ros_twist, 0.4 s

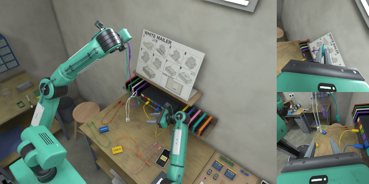R 657 -83 322, -30 83 -46, 94 34 0, 50. L 622 73 809, 77 44 -47, 64 -51 57, 8. Base. Camera 72 -541 1256, 52 50 -69, 69 -73 -1

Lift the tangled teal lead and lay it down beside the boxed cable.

right_twist: {linear: {x: 0.000, y: 0.000, z: 0.000}, angular: {x: 0.00, y: 0.00, z: 0.00}}
right_gripper: {position: 0.050}
left_twist: {linear: {x: 0.000, y: 0.000, z: 0.000}, angular: {x: 0.00, y: 0.00, z: 0.00}}
left_gripper: {position: 0.000}
cmd_vel: {linear: {x: 0.000, y: 0.000}, angular: {z: 0.000}}
